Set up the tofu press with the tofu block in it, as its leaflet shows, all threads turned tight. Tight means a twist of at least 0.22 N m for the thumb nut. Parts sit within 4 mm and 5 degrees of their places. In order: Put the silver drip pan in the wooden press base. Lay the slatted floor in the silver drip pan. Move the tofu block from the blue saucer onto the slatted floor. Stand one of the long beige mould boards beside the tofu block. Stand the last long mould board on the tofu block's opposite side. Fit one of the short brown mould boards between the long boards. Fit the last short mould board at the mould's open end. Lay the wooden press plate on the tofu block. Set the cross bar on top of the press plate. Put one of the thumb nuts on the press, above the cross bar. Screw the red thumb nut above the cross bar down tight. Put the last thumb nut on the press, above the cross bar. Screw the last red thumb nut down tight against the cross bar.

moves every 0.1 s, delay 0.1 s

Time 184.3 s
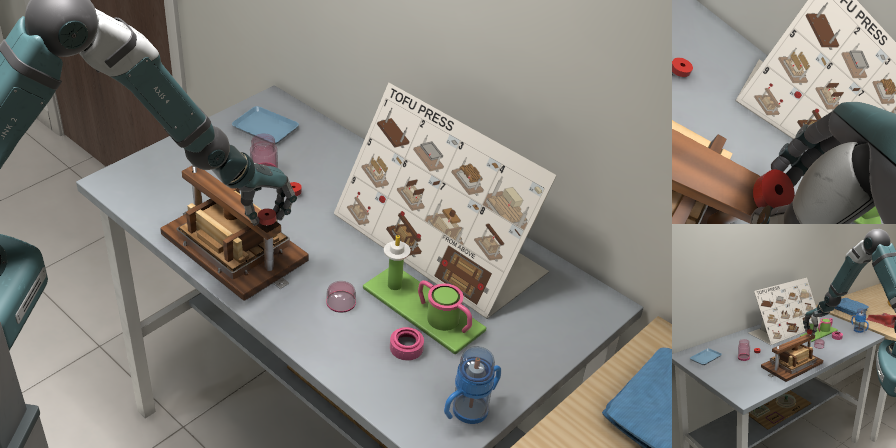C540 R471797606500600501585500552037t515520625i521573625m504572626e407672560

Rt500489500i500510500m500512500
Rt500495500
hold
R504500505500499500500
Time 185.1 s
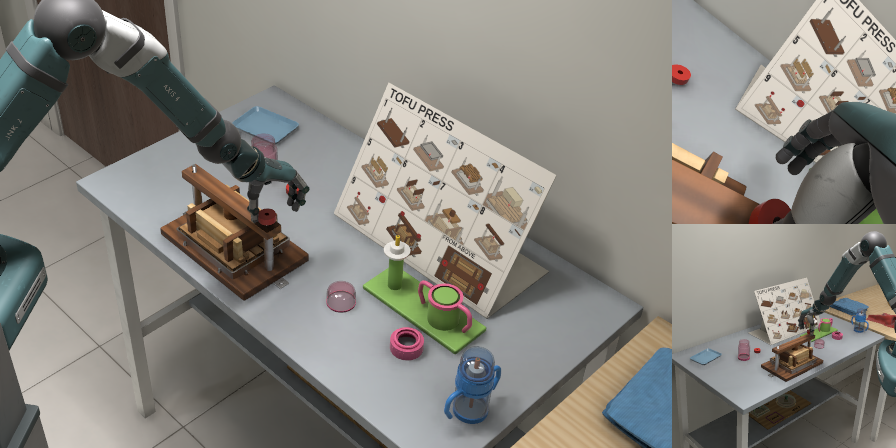C540 R476797612499600501584500554068t517500624i521583625m504583626e409675563

R513499507t498513500
R515500502500501499500t495516500
R515500497t492518500
R511500492500502500500t487513499
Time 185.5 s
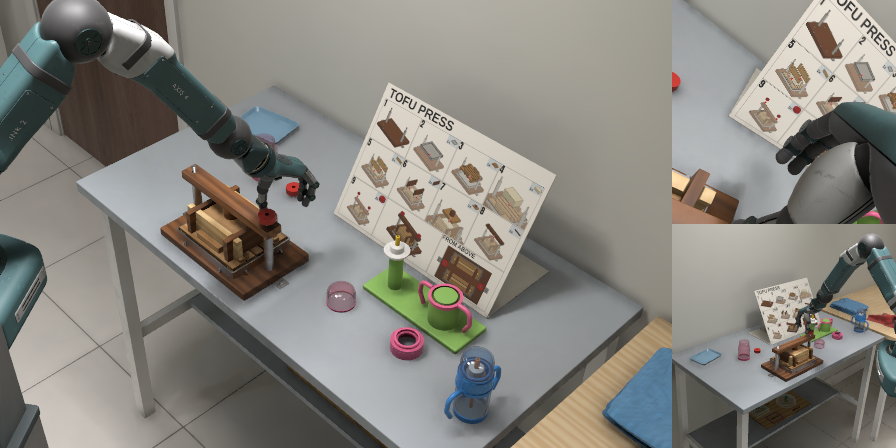C540 R482797614500600501585500553054t526514624i521583625m504583626e411677564

R505501488500502500500t485505499
R499501488t488498499
R494501489500501499500t493494500
R491501491t496491501
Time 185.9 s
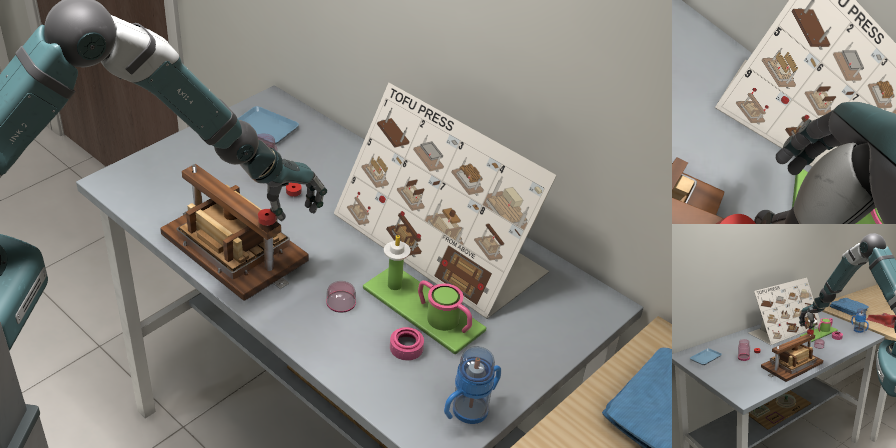C540 R483797609500600501587499550048t509521623i521583625m504583626e412676561

R488500494500500500500t500490501
R487500499500499500500t503489501
R487500504500498500500t506490501
R490501508500498500500t509492501
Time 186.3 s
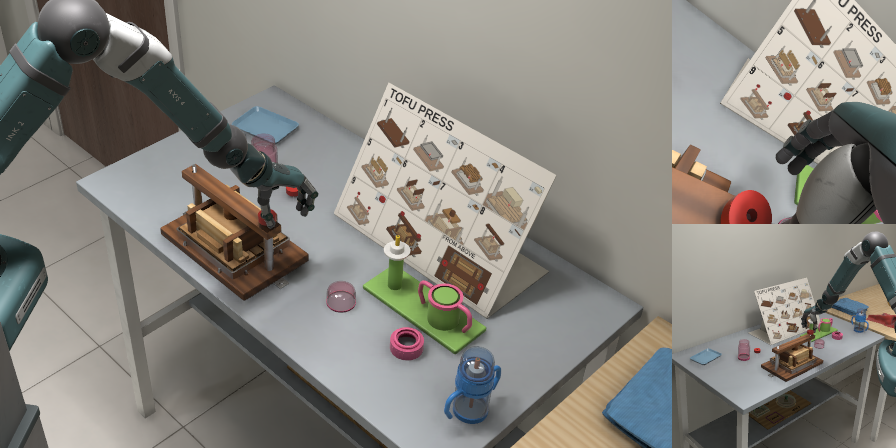C540 R477797608500600501586499552061t503507623i521583625m504583626e410675561

R494500513500498500500t512496501
R499500514500498500500t515501501
R505499513t514506501
R510500510t509510501
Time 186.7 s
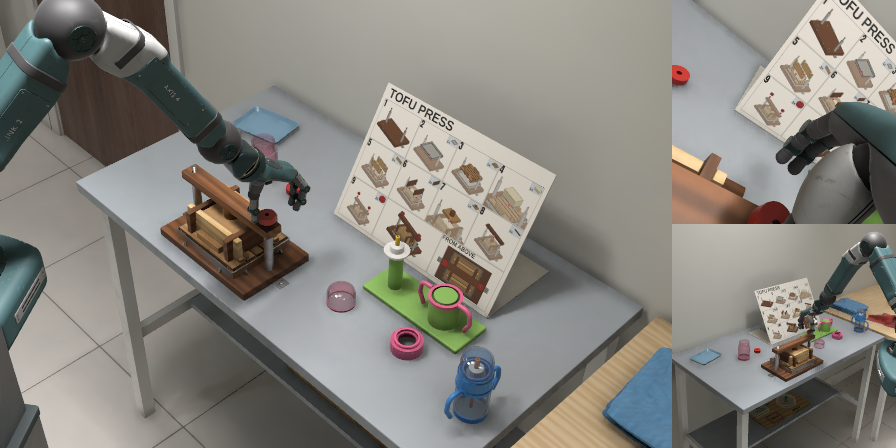C540 R476797613500600501584500554068t518501624i521583625m504583626e409675563

R513500506t503511500
R513499502t499512500
R513499497500502500500t497511500
R511500491500502500500t491509500
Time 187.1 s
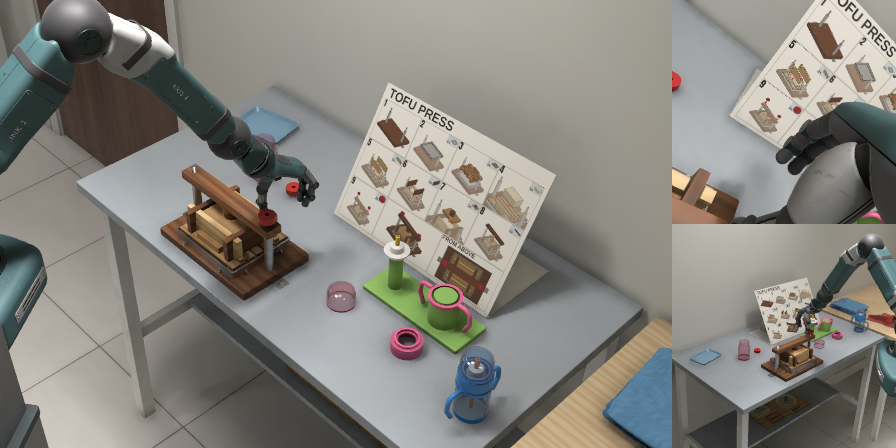C540 R481797614500600501585500553057t528512624i521583625m504583626e411677564

R507501488500502500500t488504501
R501501487500502500500t486499501
R494502488t488493501
R490502491t490488500
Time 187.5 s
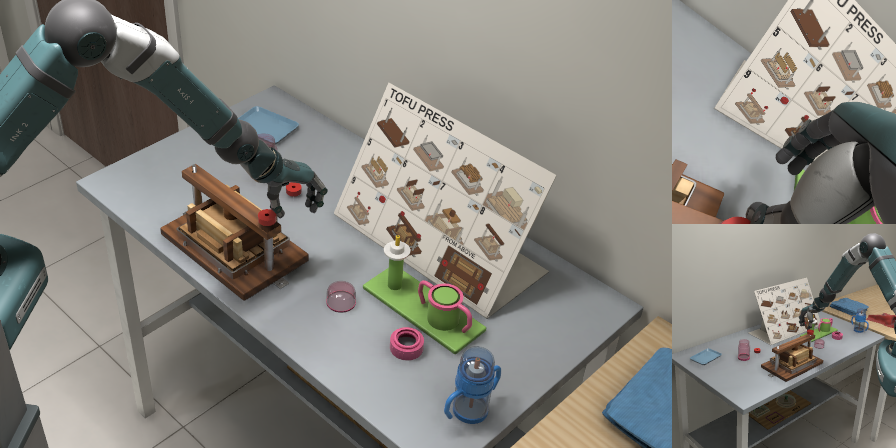C540 R483797609500600502587499550045t516524624i521583625m504583626e412676562

R487502494t494485500
R486502498500499500500t498482501
R486501504500498500500t503483501
R488501509500497500500t507487501
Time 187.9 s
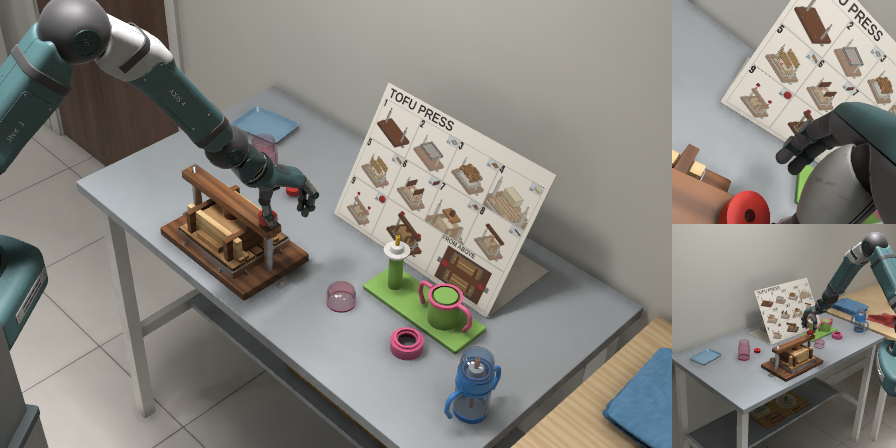C540 R478797608500600501586500551060t503508623i521583625m504583626e410675561

R493500512500497500500t511494501
R499500513t512500501
R505500512t512505501
R509500509t509509501
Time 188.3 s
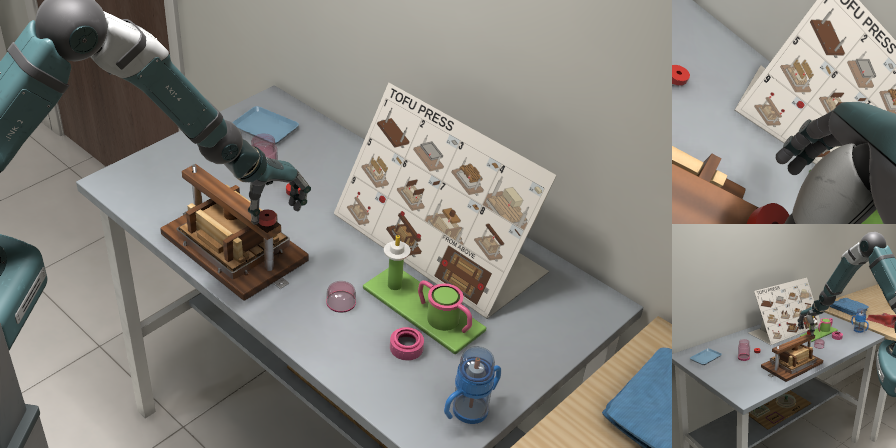C540 R476798613499600501584500554070t516498624i521583625m504583626e410676563

R512499506t504512500
R514499502t500513500
R514499497500501499500t497514500
R511500492500502500500t492512500
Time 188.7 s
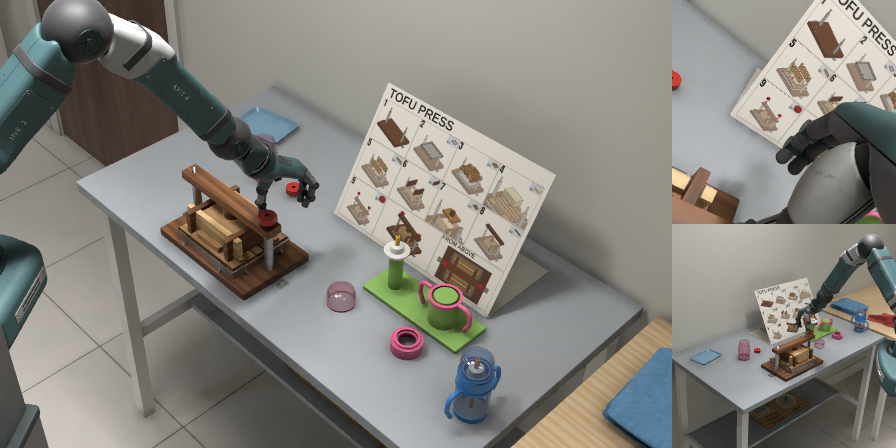C540 R481797614500600501585500553062t530506623i521583625m504583626e411677564

R508500488500502500500t488511500
R502501487500502500500t484504501
R495501488t485497501
R490502491t487491501
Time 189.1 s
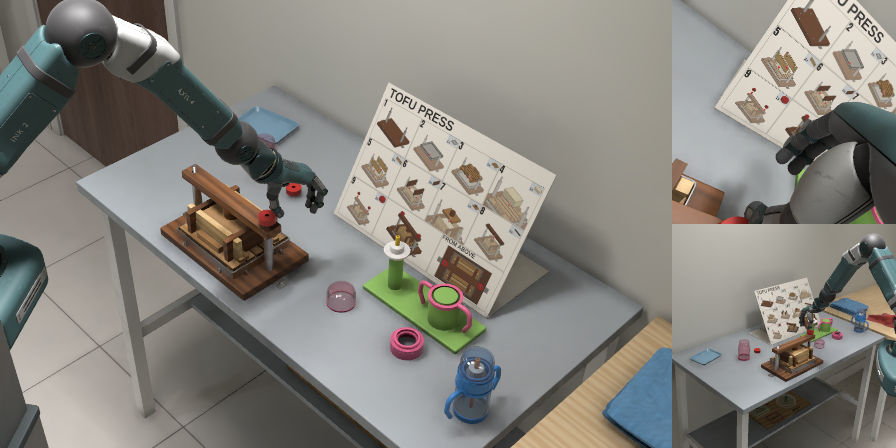C540 R483797609500600501587500550044t517524623i521583625m504583626e412677562

R487502494t491487501
R486502499500499500500t497484501
R486501504500498500500t502485500
R488501509500497500500t506488500
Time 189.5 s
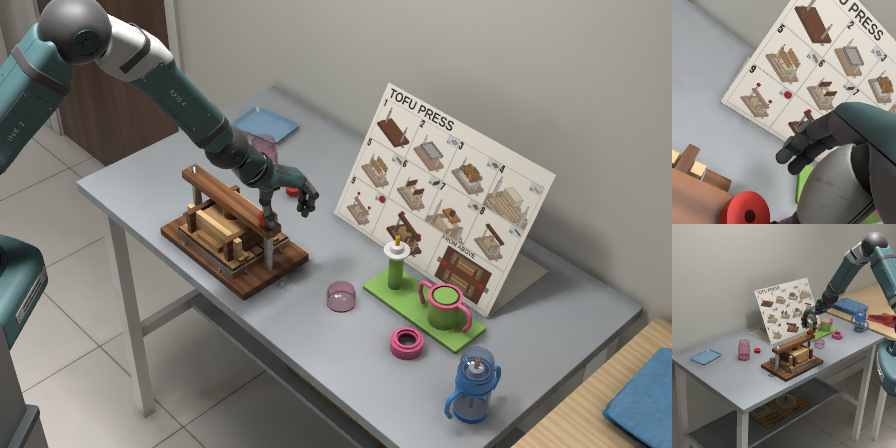C540 R478798608500600501586500551057t502511623i521583625m504583626e410675561

R492500512500497500500t509493501
R499500513t512499501
R506500512501499500500t515503502
R503500510501499499500t513508501
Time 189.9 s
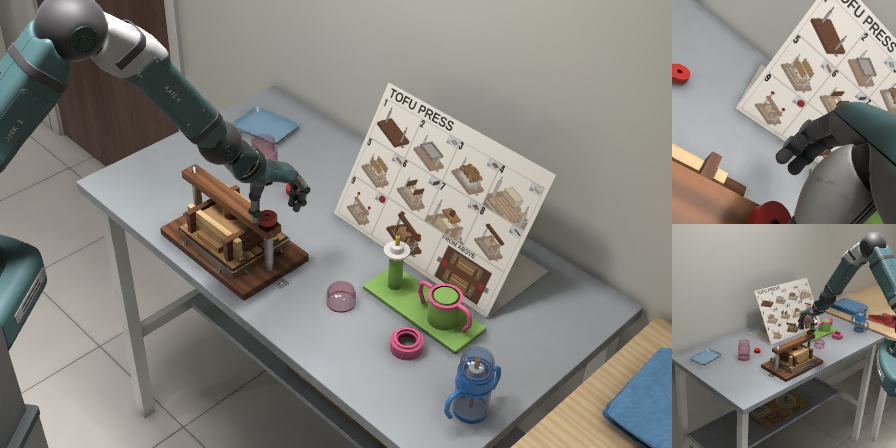C540 R476798612499600501584500554070t513498624i521583625m504583626e410676563

R492500507500498499500t508512501
R485498496500499500500t503513500
R486496479500502500500t498507500
R492496474500504500500t495502500
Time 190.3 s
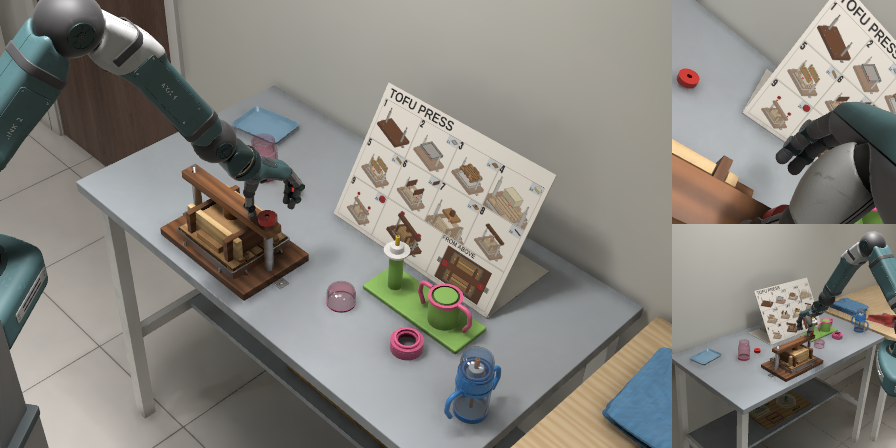C540 R472797610500600501584499554057t520511624i521583625m504583626e407673562

R497498485
Rt497499500
hold
hold
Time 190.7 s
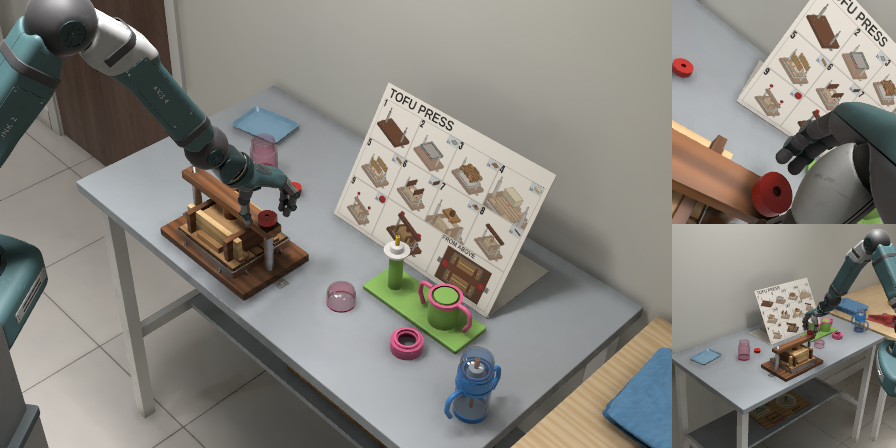C540 R471797606500600501585500552058t515511624i521583625m504583626e407672560

R509502497500501500500
R516504496500503500500
R516503502
R512501509500499500500
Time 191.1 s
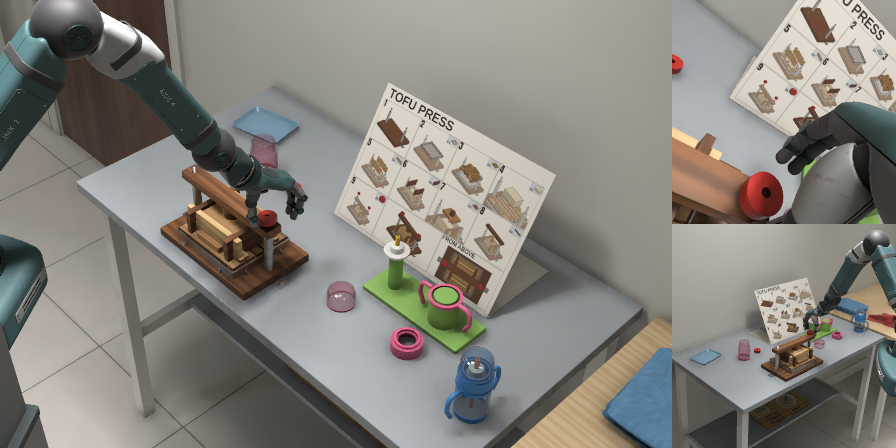C540 R476798606500600501586500550059t515510624i521583625m504583626e409674560

R503500512
R498500513500498499500
R499500514500498499500t504508500
R502500514500498499500t506511501
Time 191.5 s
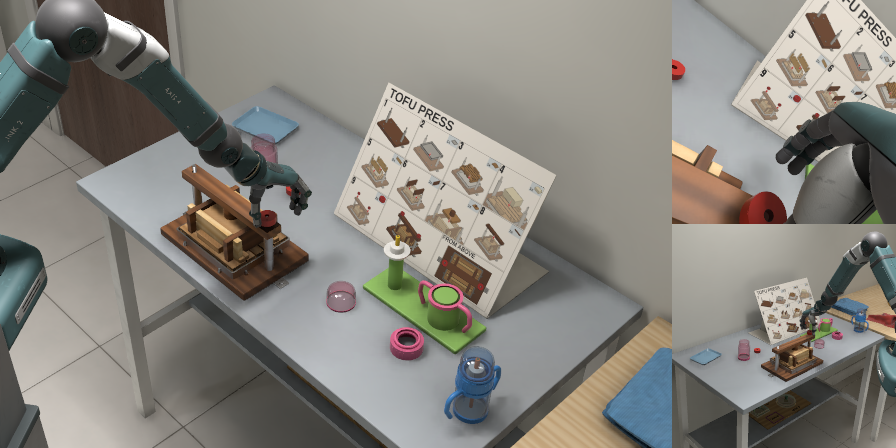C540 R476798610499600501585500553067t512501624i521583625m504583626e409675563

R507500512t505514501
R511500510t502516500
R513499505t498518500
R514500501500501499500t494517499
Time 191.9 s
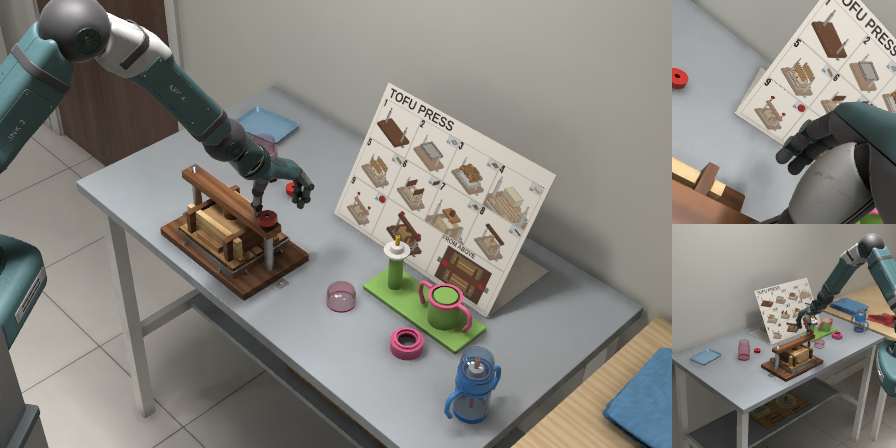C540 R479798614500600501584500554059t524509624i521583625m504583626e411677564

R512500496500502500500t492512499
R509500491500502500500t490506499
R504500489500502500500t490500500
R499500489t492495501
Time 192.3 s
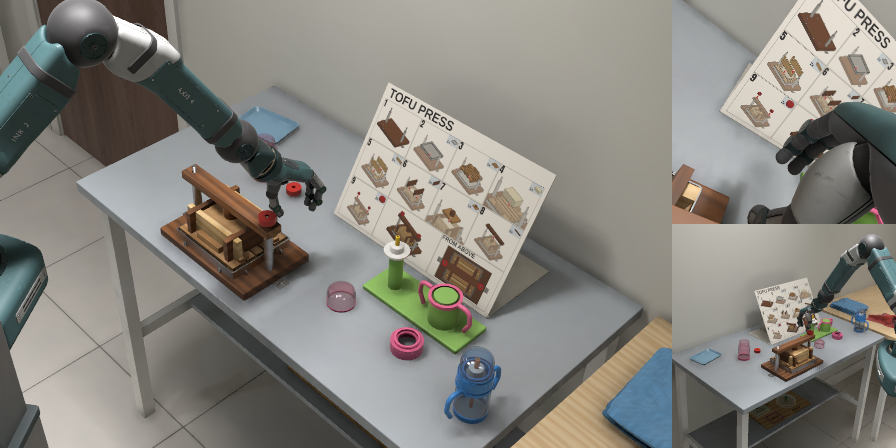C540 R483798611500600501586500551046t516523623i521583625m504583626e412678563

R495501489500501500500t494492501
R492501491t498490501
R489501494500500500500t500487501
R487501498500499500500t503485501
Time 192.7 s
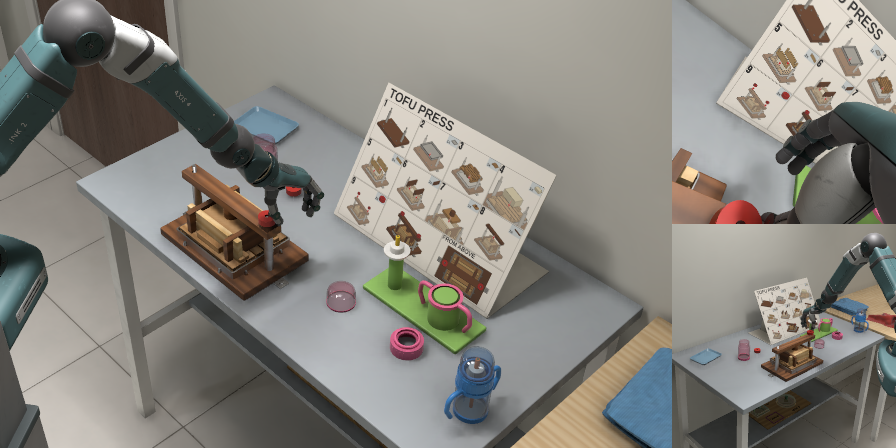C540 R481798607500600501587500550049t507520624i521583625m504583626e411676561

R487501503500498500500t506486501
R488501507500498500500t510488501
R492500511500498500500t513494501
R498500513500498500500t514500501
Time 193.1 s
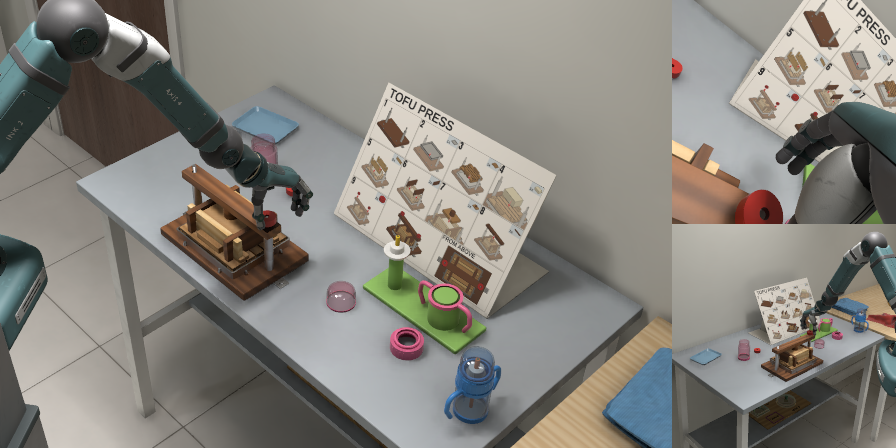C540 R476798610500600501585500553067t510501624i521583625m504583626e410675562

R504500512t512505500
R505500510501499500500t508509500
R495499507t503511500
R485499501500498500500t499511500
